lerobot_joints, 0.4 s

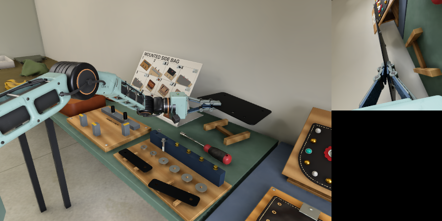R joints -41 74 -4 53 73 -64 41, 805 323 135, 94 -33 0, 0 0 -100, 3. Torso joints 320. Base. Camera 300 -345 477, 36 84 -41, 92 -39 2
{"j1.pos": -41.1, "j2.pos": 73.6, "j3.pos": -4.2, "j4.pos": 52.7, "j5.pos": 73.3, "j6.pos": -63.6, "j7.pos": 41.2, "grip.pos": 2, "t1.pos": 320.1, "forward.pos": 0.0, "left.pos": 0.0, "turn_left.pos": 0.0}

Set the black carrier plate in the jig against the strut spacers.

{"j1.pos": -41.6, "j2.pos": 73.6, "j3.pos": -5.3, "j4.pos": 53.1, "j5.pos": 71.8, "j6.pos": -64.9, "j7.pos": 43.0, "grip.pos": 0, "t1.pos": 320.5, "forward.pos": 0.1, "left.pos": 0.2, "turn_left.pos": 0.0}
